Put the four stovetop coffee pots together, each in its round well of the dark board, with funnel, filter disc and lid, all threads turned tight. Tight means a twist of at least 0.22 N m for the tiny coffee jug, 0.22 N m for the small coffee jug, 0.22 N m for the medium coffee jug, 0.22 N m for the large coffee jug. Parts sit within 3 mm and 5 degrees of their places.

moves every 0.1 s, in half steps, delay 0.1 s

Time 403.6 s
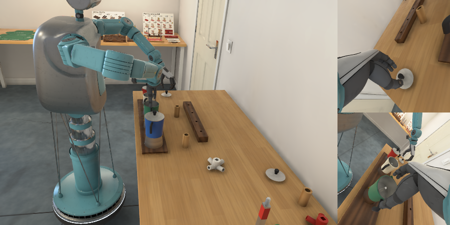C529 R489646536501600499499501600089t515495624i522599625m504598625e464575450 L509673645500600500409500541040t515480624i521426625m504426625e435584684

R498502501500402500500
R501500502500390500500
R500500500500388500500
R500500500500386500500
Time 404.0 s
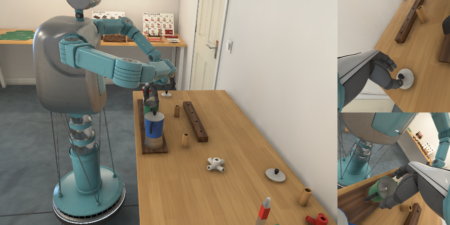C529 R489646537501600501428500569089t515495624i522599625m504598625e475584465 L509673645500600500409500541040t515480624i521426625m504426625e435584684

R500500500499386498500e544498591
R502502499497388499500e537482591
R502502499497388499500
R502500499499386498500e519486574
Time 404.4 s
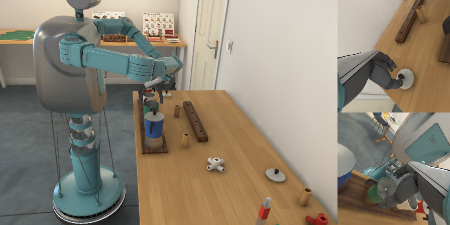C529 R489646537500600502400500492089t515495624i522599625m504598625e483582483 L509673645500600500409500541040t515480624i521426625m504426625e435584684

R502500499499386498500e514472565
R500500500499416498500e509464548
R500500500497464499500
hold
